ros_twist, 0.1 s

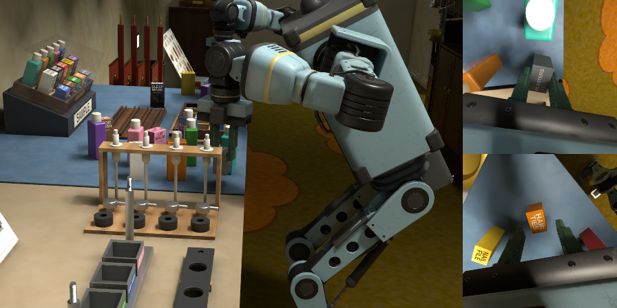R 385 -365 85, 0 0 -100, -82 57 -1, 52. L 343 442 72, 0 0 -100, -94 35 0, 29. Base. Camera 298 1829 525, 2 -95 -31, -100 -3 4

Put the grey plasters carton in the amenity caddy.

right_twist: {linear: {x: 0.000, y: 0.000, z: 0.000}, angular: {x: 0.00, y: 0.00, z: 0.00}}
right_gripper: {position: 0.052}
left_twist: {linear: {x: 0.001, y: -0.041, z: 0.224}, angular: {x: 0.00, y: -0.02, z: 0.08}}
left_gripper: {position: 0.023}
cmd_vel: {linear: {x: 0.000, y: 0.000}, angular: {z: 0.00}}
